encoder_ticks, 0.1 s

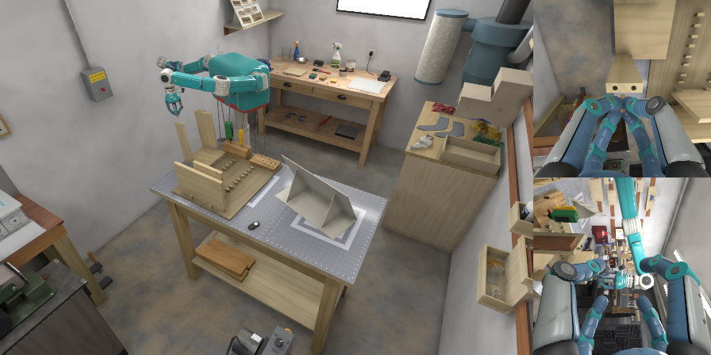R joints 25 61 0 121 143 -56 -3, 350 -192 1409, 0 100 0, 71 0 71, 56, tips 0 -34 123, 35 0 123, 0 35 123, -35 0 123. L joints 99 30 -70 54 94 -105 16, 562 138 1303, -2 7 -100, -88 47 5, 2, tips 0 8 122, 7 0 123, 0 -7 123, -8 0 123. Torso joints 651. Base. Camera 1235 1665 2123, -52 -57 -63, -74 67 0
2334,2747,2043,3427,3678,1409,2014,56,0,-34,123,35,0,123,0,35,123,-35,0,123,3169,2390,1255,2657,3123,855,2230,2,0,8,122,7,0,123,0,-7,123,-8,0,123,651,0,0,2048

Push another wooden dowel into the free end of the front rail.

2334,2747,2043,3427,3679,1408,2013,56,0,-34,123,35,0,123,0,34,123,-34,0,123,3162,2384,1253,2657,3118,863,2232,0,0,-5,113,-11,3,111,-1,9,113,11,3,111,651,-4,0,2046
